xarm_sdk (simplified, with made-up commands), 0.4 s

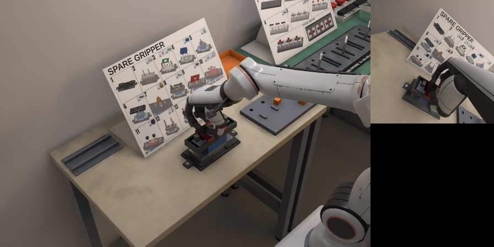R 504 87 91, 1 0 -100, 100 2 1, 6, tips 19 46 154, 30 84 156, 9 63 99, -14 59 88, -31 57 80. Base. Camera -169 690 942, 58 -46 -67, -65 -76 -4
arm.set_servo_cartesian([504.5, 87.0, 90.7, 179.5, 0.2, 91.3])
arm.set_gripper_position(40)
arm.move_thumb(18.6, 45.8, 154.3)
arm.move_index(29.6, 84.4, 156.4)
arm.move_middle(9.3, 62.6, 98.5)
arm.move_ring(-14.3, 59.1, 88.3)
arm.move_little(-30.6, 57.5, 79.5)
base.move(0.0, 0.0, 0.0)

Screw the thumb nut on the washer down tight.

arm.set_servo_cartesian([504.1, 87.2, 90.6, 179.5, 0.2, 91.2])
arm.set_gripper_position(60)
arm.move_thumb(24.0, 41.5, 154.1)
arm.move_index(25.0, 88.5, 156.2)
arm.move_middle(9.3, 62.6, 98.7)
arm.move_ring(-14.4, 59.0, 88.1)
arm.move_little(-30.4, 57.6, 79.2)
base.move(0.2, -0.1, 0.0)
